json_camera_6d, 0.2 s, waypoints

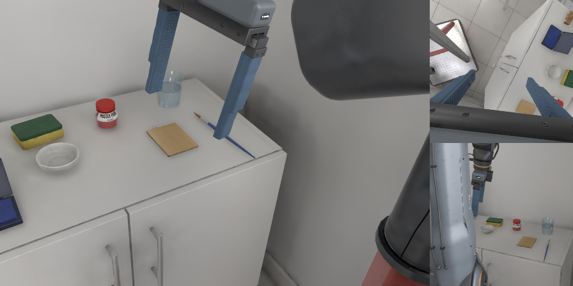R -37 -51 552, -28 81 52, -76 -52 38, 115. Camera 1367, 7 -81 -59
{"arm": {"position": [-0.037, -0.051, 0.552], "rotation": [-0.579, 0.289, -0.762, -0.765, -0.517, 0.385], "gripper": 0.115}}

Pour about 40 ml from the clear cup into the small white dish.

{"arm": {"position": [-0.035, -0.066, 0.604], "rotation": [-0.665, 0.184, -0.724, -0.660, -0.599, 0.455], "gripper": 0.112}}
